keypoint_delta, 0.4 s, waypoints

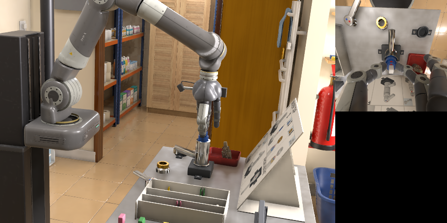R 151 444 1398, 0 100 0, 25 0 97, 21, tips 0 -23 175, 30 94 176, 0 21 178, -30 95 176. Camera 604, 2 27 96, 100 -6 0

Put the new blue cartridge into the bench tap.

R501517499503500515496500486t500507497i500500500m500488496r500500500
